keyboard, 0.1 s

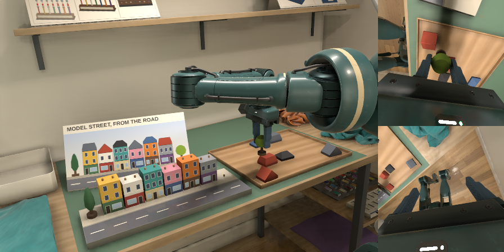R 722 192 1034, -12 99 -1, 99 12 4, 110. L 210 396 946, 0 100 0, -43 0 90, 42. Base. Camera 1290, -2 32 95, 100 7 0

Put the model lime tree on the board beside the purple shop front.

L> a22 f1 s6 x10
